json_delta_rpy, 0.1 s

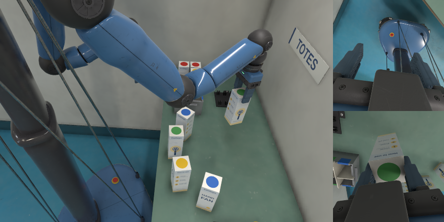R 603 -165 257, 0 0 -100, -16 -99 0, 55. L 295 215 199, 0 0 -100, 0 -100 0, 94. Base. Camera 34 -616 806, 34 63 -70, 89 -45 3

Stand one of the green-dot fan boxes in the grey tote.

{"right": {"position": {"x": -4.0, "y": 27.0, "z": 6.0}, "rotation": {"roll": -0.3, "pitch": -0.1, "yaw": -2.5}, "grip": 0.52}}
